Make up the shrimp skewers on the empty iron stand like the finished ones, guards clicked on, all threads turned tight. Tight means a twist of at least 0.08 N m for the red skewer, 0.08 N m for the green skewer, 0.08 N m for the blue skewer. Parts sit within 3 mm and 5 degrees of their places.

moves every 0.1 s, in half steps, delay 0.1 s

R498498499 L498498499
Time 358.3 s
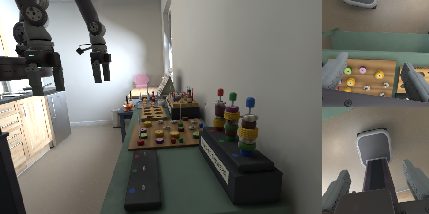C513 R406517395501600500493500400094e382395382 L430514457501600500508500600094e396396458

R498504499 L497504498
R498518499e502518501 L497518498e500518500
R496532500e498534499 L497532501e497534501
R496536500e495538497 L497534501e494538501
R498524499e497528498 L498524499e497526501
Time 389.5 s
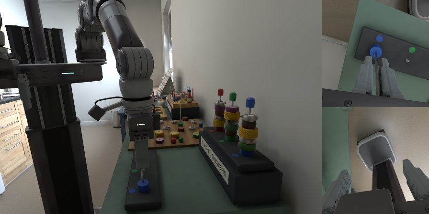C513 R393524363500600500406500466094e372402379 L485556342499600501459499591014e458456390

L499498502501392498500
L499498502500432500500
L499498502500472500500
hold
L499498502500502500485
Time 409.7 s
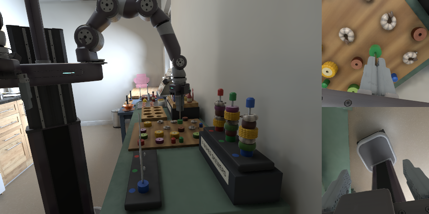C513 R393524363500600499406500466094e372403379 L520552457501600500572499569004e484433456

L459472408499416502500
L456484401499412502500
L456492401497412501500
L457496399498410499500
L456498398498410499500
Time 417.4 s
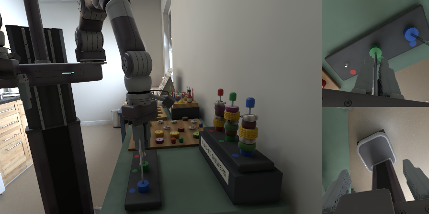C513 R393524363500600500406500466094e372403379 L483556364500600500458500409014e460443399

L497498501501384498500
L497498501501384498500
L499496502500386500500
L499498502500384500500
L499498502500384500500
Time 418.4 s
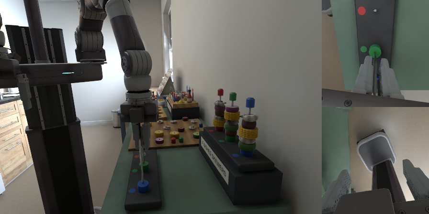C513 R393524363500600500406500466094e372403379 L483555364500600500600500499014e459443399

L499498502500384500500
L499498502500384500500
L499498502500386500500
L499498502500386500500
L499498502500384500500
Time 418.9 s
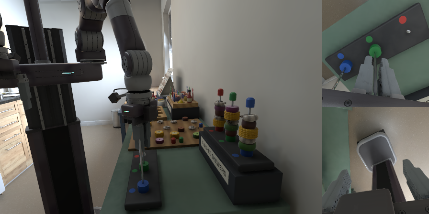C513 R393524363500600500406500466094e372403379 L483555364500600500552500586014e459443399

L497498501500384500500
L497498501501386498500
L499498502501384498500
L499498502500384500500
L499498502500384500500
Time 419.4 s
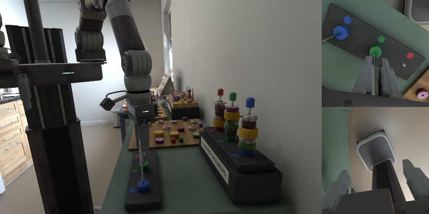C513 R393524363500600500406500466094e372403379 L483555364500600500451500587014e459443399

L499498502500394500500
L499498502500432500500
hold
L497498501501496498500
L497498501501500498486
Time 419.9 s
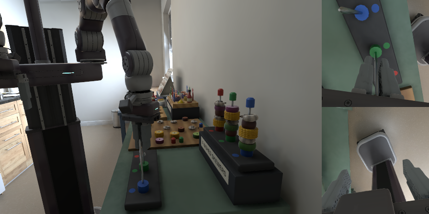C513 R393524363500600500406500466094e372403379 L483555364500600500410500543014e460443399

hold
hold
hold
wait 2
L500498500499546502500
L500498500499594502500
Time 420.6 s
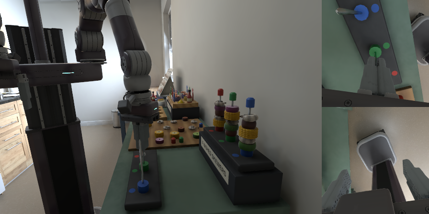C513 R393524363500600500406500466094e372403379 L483555364500600500411500546004e459443399

L500498500498614503500
L500498500498616503500
L500498500499618502500
L500498500499618502500
L500498500499618502500
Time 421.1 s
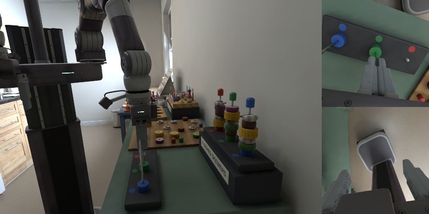C513 R393524363500600500406500466094e372403379 L483555364500600500492500600004e459443399

L500498500499616502500
L500498500499616502500
L500498500499616502500
L500498500500616500500
L500498500500616500500
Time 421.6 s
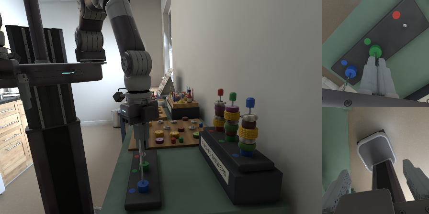C513 R393524363500600500406500466094e372403379 L483555364500600500582500557004e459443399

L500498500499616502500
L500498500499618502500
L500498500499618502500
L500498500499616502500
L500498500499618502500
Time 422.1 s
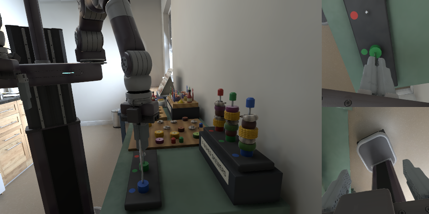C513 R393524363500600500406500466094e372403379 L483555364500600500591500458004e459443399

L500498500499618502500
L500498500499618502500
L500498500499618502500
L500498500499618502500
L500498500499616502500
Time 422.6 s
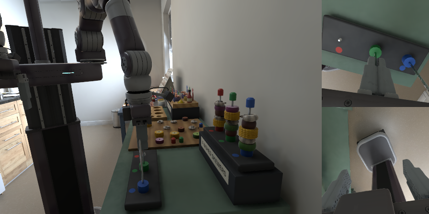C513 R393524363500600500406500466094e372403379 L483556364500600500498500400004e459443399

L500498500499616502500
L500498500499608502510
L499498502499572502500
hold
hold
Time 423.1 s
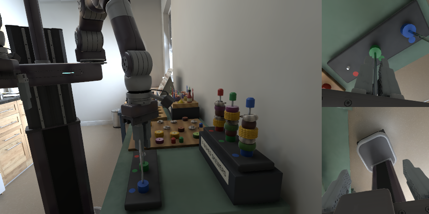C513 R393524363500600500406500466094e372403379 L483556364500600499432499426014e460443399

L499498502500492500500
L497498501500454500500
L497498501502412501500
L499498502503390499500
L499498502501386498500
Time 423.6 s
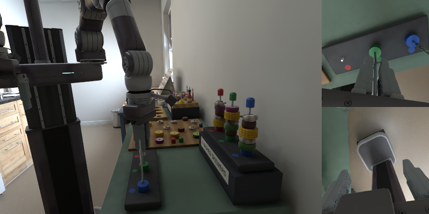C513 R393524363500600500406500466094e372403379 L483556364499600500478500402014e460443399

L500498500501384498500
L499498502500384500500
L499498502500384500500
L499498502500384500500
L497498501502384501500
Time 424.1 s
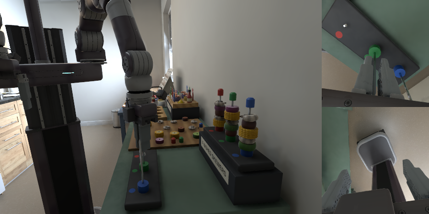C513 R393524363500600500406500466094e372403379 L484555363500600499566500425014e460443399

L497500501502386501500
L500498500501386498500
L500498500501384498500
L499498502500384500500
L499498502500384500500
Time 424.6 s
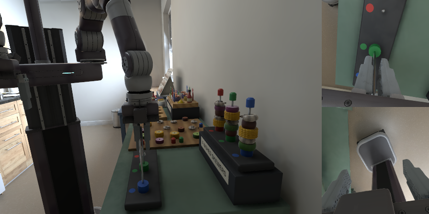C513 R393524363500600500406500466094e372403379 L484556363500600500598500519014e460443399

L499498502500384500500
L497498501502386501500
L499498502502386501500
L499498502501384498500
L499498502501384498500
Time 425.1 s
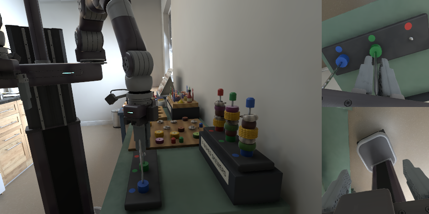C513 R393524363500600500406500466094e372403379 L484556363500600500523500597014e460444399

L497498501500384500500
L499498502500384500500
L499498502500384500500
L499498502501386498500
L497498501501394498500
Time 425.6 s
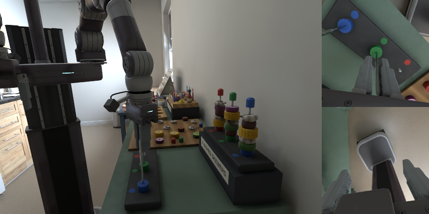C513 R393524363500600500406500466094e372403379 L484556363499600500435500576014e460443399

L497498501500430500500
hold
L499498502500496500500
L499498502500500500486
hold
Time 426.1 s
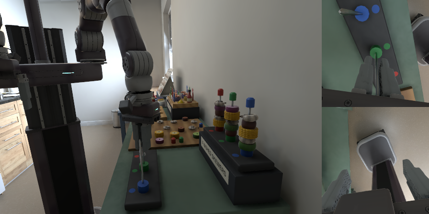C513 R393524363500600500406500466094e372403379 L484556363499600500410499543014e460443399

hold
hold
hold
hold
L503496499499546502500
L503496499499594502500
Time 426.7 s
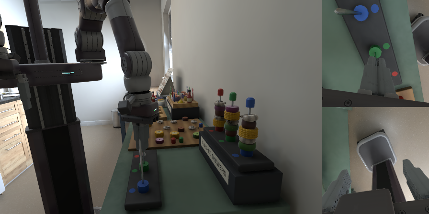C513 R393524363500600500406500466094e372403379 L483556364500600500410500543004e459443398

L503496499499616502500
L503496499499616502500
L503496499499618502500
L503496499499618502500
L503496499501616503500
